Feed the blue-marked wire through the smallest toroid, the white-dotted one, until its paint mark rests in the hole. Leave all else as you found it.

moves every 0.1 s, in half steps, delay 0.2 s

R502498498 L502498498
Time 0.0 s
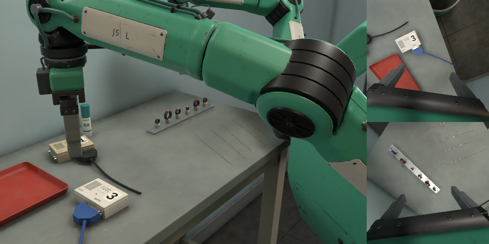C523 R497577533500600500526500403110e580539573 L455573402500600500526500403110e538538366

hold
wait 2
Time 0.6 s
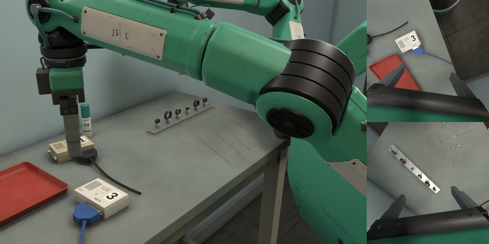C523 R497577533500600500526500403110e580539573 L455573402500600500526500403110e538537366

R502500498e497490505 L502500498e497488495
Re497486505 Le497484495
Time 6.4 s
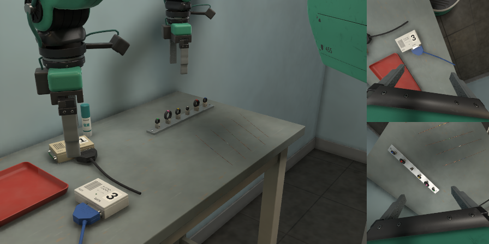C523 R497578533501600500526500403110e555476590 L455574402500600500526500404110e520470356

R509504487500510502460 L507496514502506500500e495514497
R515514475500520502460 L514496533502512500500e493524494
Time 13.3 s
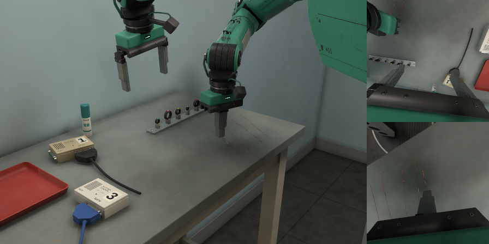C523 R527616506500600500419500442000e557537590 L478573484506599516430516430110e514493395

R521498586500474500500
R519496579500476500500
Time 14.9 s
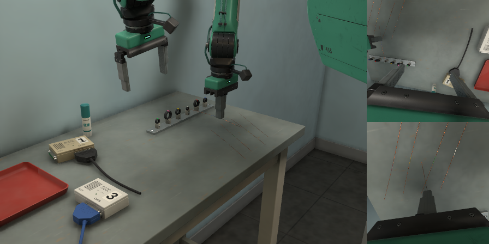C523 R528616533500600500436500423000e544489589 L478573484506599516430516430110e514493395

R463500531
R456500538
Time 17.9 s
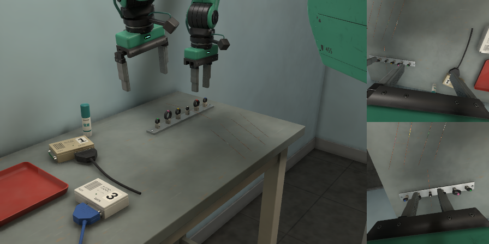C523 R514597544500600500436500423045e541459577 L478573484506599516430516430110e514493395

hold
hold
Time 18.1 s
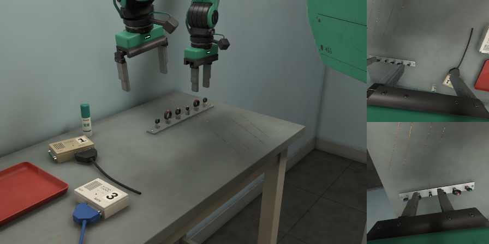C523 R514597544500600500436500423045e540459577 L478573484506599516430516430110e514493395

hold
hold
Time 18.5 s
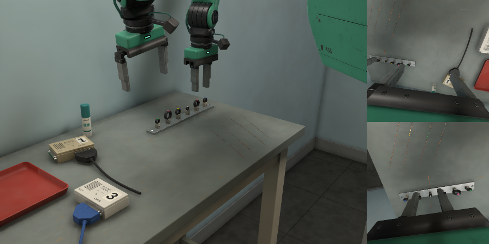C523 R514597544500600500436500423045e540459577 L478573484506599516430516430110e514493395

hold
hold
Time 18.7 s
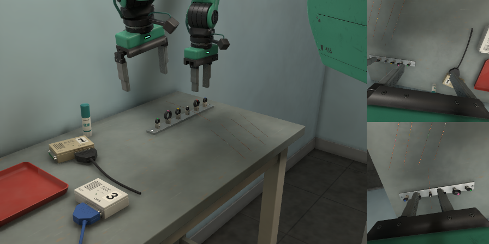C523 R514597544500600500436500423045e540459577 L478573484506599516430516430110e514493395

hold
hold
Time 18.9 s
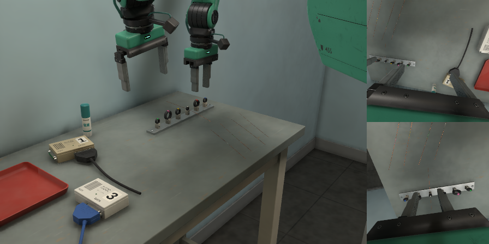C523 R514597544500600500436500423045e540459577 L478573484506599516430516430110e514493395

hold
hold
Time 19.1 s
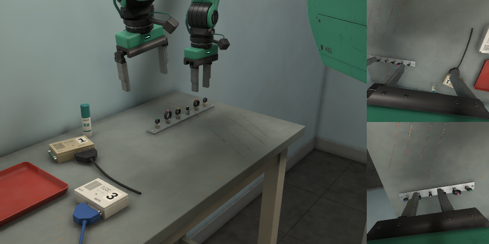C523 R514597544500600500436500423045e540459577 L478573484506599516430516430110e514493395

hold
hold
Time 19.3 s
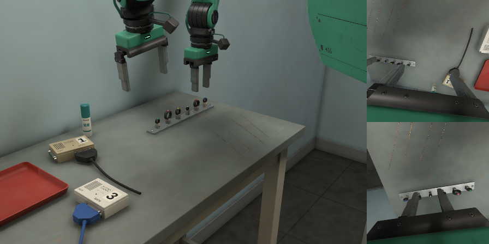C523 R514597544500600500436500423045e540459577 L478573484506599516430516430110e514493395

hold
hold
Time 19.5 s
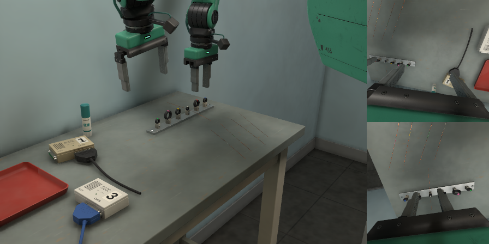C523 R514597544500600500436500423045e540459577 L478573484506599516430516430110e514493395

hold
hold
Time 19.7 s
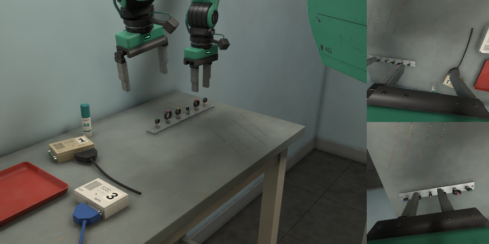C523 R514597544500600500436500423045e540459577 L478573484506599516430516430110e514493395

done
